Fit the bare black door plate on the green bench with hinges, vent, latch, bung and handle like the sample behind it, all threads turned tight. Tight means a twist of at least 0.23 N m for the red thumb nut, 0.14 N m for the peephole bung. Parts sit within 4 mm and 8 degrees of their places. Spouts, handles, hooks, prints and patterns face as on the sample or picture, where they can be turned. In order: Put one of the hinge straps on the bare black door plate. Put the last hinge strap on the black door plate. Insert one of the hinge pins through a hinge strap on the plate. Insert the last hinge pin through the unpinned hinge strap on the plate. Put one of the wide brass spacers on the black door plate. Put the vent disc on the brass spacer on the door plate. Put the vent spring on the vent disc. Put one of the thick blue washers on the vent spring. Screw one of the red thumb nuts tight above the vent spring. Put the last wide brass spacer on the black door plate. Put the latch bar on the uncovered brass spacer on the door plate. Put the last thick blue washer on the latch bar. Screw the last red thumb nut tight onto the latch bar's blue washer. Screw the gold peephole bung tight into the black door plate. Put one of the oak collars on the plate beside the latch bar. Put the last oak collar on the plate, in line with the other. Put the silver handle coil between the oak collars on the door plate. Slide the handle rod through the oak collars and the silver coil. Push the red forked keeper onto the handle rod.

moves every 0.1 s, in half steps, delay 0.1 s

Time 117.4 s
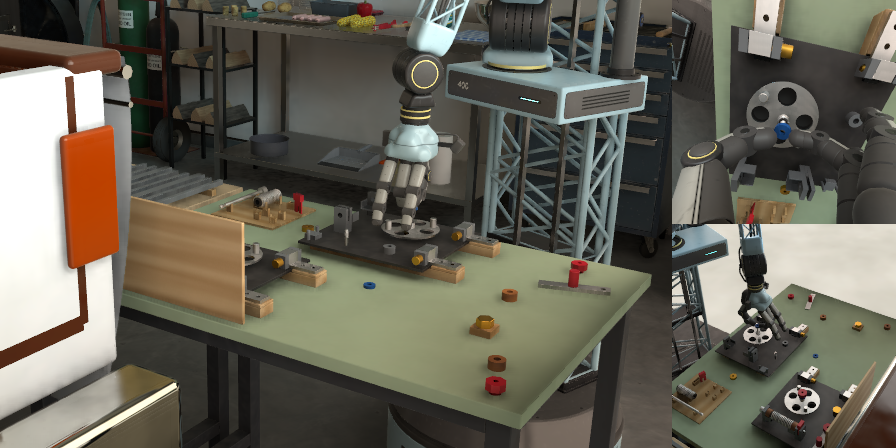C519 R541653718500600500458500409014t500479658i530605671m500516660r470605671e583476738

R498512502
R500514500
R500516500
R500518500
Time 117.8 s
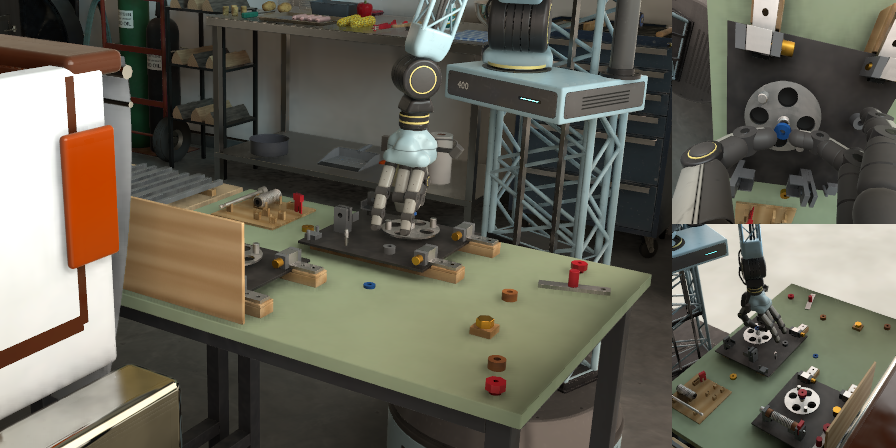C519 R541656718500600500458500409014t500479658i530605671m500516660r470605671e580478737

R500516502
R500512502
hold
R500502500
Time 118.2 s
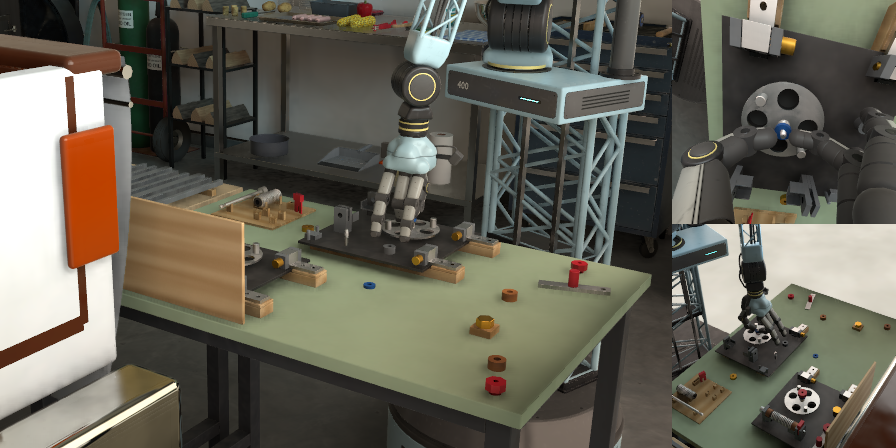C519 R541658718500600500458500409013t500479658i530605671m500516660r470605671e578480736

hold
hold
Rt500502499m500497498
Rt500501500m500499500
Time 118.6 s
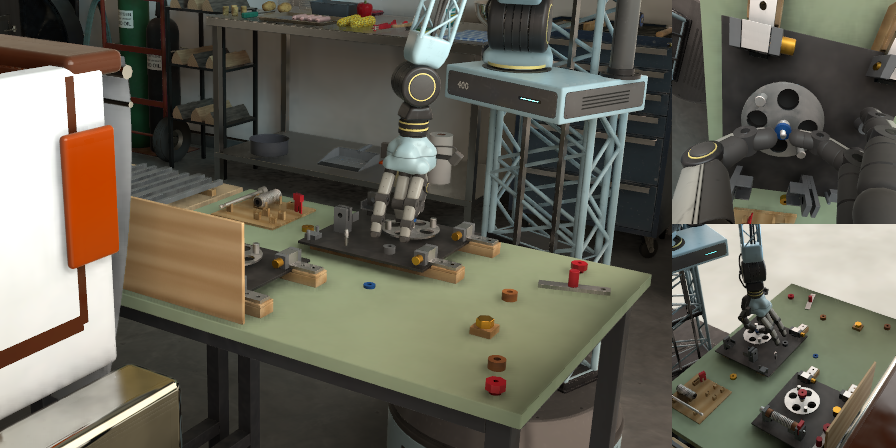C519 R541658718500600500458500409013t500479658i530605671m500516660r470605671e578480736

Rt500499500m500501500
hold
Rt500498500m500501500
Rt500498500m500501500
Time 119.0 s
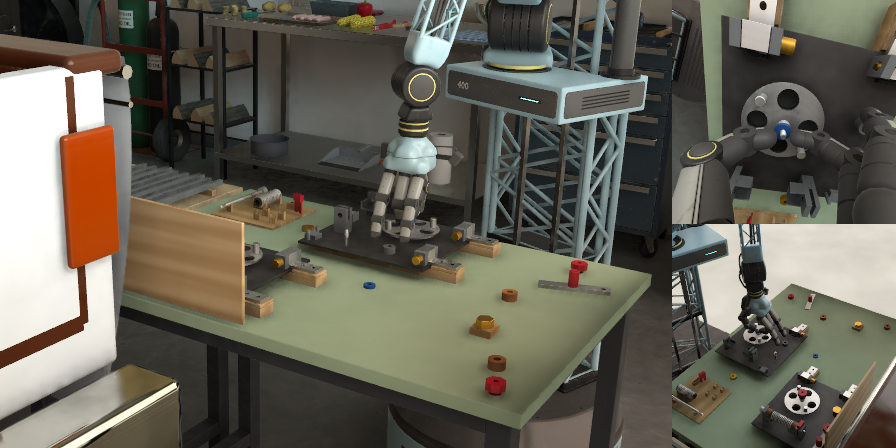C519 R541659718500600500458500409016t500478658i530605671m500517661r470605671e578480736

Rt500496500m500503500
Rt500493500i500506496m500508500r500507496
Ri500513492m500508500r500512493
Rt500496500i500515490r500515490
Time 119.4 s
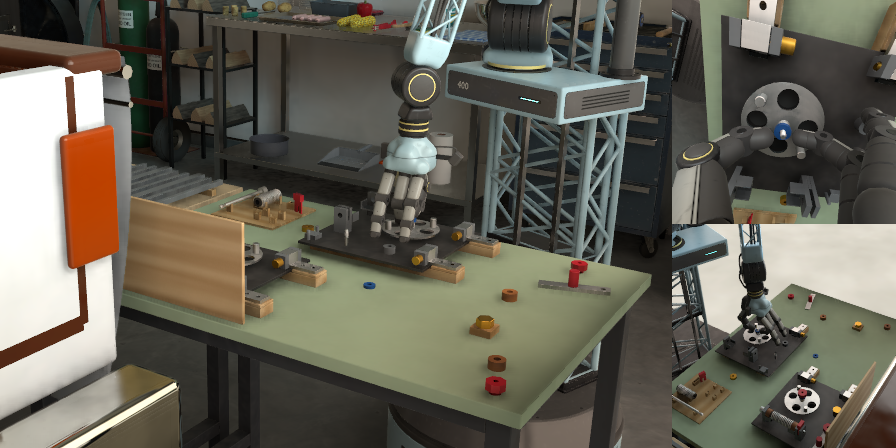C519 R541659718500600500458500409027t500473658i530611668m500523661r470611667e578480736

Ri500512491r500512491
Rm500501499r500508493
Ri500504496r500505496
Ri500503497
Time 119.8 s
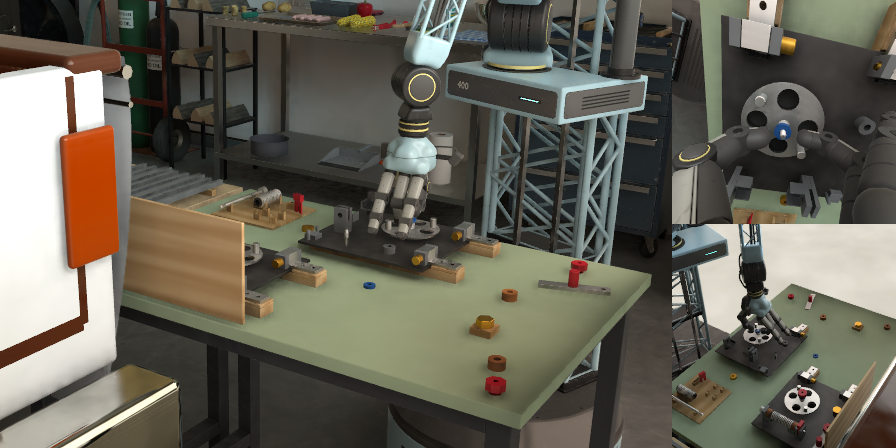C519 R541659718500600500458500409031t500471658i530622659m500526660r470623658e578480736

Rr500501499
R500494500i500505496
R500486500r500500499
R500480502i500503497r500504496
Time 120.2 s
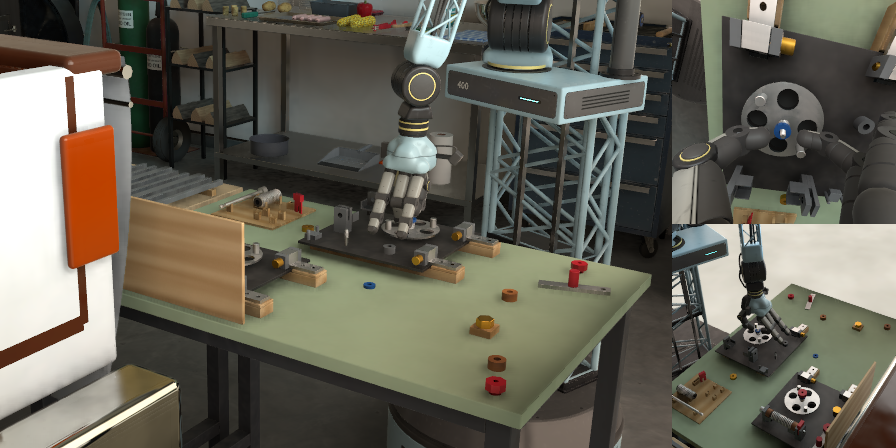C519 R541657718500600500458500409032t500471658i530624658m500526660r470621660e579479736

R500480502r500505496
R500482500
R500486500
R500492500r500501499
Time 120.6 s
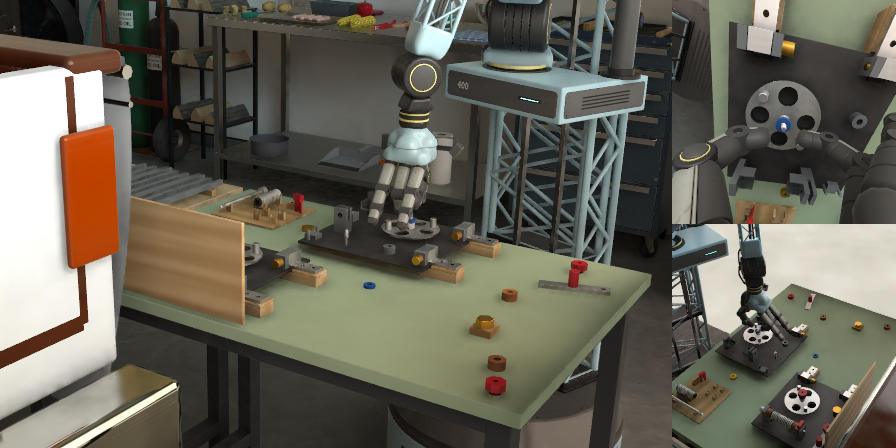C519 R541653719500600500458500409032t500471658i530625657m500526660r470625657e582477738

hold
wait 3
Rt500498503m500503503
Rt500486513m500516513
Rt500464521m500539520
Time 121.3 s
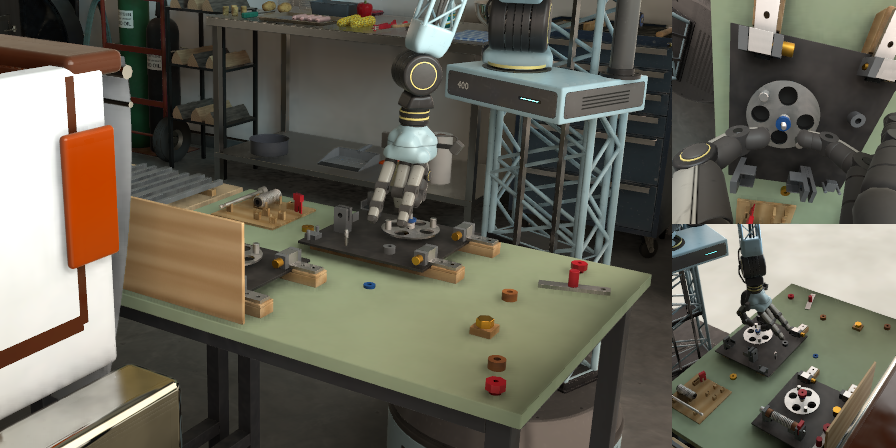C519 R541653718500600500458500409034t500470659i530625657m500528662r470625657e582476738

Rt500445516m500549516
Rt500451507m500543506
Rt500469498m500527498
Rt500486496m500515497
